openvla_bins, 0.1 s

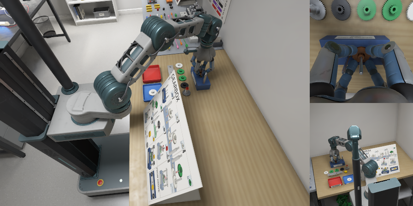R 259 -185 925, 5 60 80, 64 -63 44, 31, tips 0 -25 157, 25 0 158, 0 25 158, -25 0 157. Base. Camera 1553, -5 -60 -80

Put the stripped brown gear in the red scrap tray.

128 128 128 128 128 128 34 128 128 128 128 128 128 128 128 128 128 128 128 128 128 128
